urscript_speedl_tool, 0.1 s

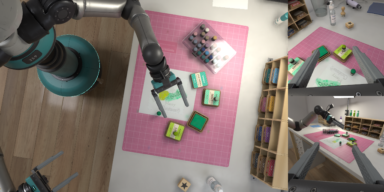R -264 927 -204, 82 7 56, 56 4 -83, 80. L 121 969 -9, 38 48 -79, -89 -3 -45, 80. Camera 1116, 1 100 4, 100 -1 0

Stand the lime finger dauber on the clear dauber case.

speedl(in_tool([0.000, 0.000, 0.000, 0.00, 0.00, 0.00]), a=5) # right
rq_move(0) # right
speedl(in_tool([-0.087, 0.036, 0.177, -0.19, -0.26, 0.20]), a=5) # left
rq_move(0) # left
